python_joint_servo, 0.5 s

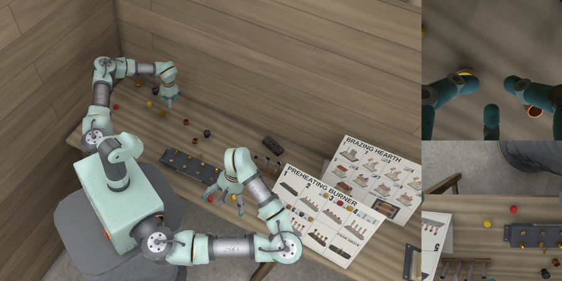R joints 103 41 -69 128 -114 135 133, 343 -169 1159, 0 0 -100, 0 100 0, 142, tips 0 -82 147, 71 41 147, -71 41 147. L joints 98 66 -111 88 -116 86 -1, 503 484 943, 9 5 -99, 100 3 9, 30, tips 0 23 146, 20 -12 146, -20 -12 147. Torso joints 405. Base. Camera -100 -503 2232, 40 42 -81, 81 -58 10
right.servo_j([1.793, 0.714, -1.197, 2.235, -1.984, 2.359, 2.314])
right.gripper.move(0.142)
right.move_thumb(0.000, -0.082, 0.147)
right.move_index(0.071, 0.041, 0.147)
right.move_middle(-0.071, 0.041, 0.147)
left.servo_j([1.717, 1.151, -1.945, 1.533, -2.025, 1.504, -0.019])
left.gripper.move(0.030)
left.move_thumb(0.000, 0.023, 0.146)
left.move_index(0.020, -0.012, 0.146)
left.move_middle(-0.020, -0.012, 0.147)
torso.move(0.405)
base.move(0.000, 0.000, 0.000)

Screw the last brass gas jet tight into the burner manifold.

left.servo_j([1.615, 1.127, -1.848, 1.313, -2.009, 1.480, 0.560])
left.move_middle(-0.020, -0.012, 0.146)
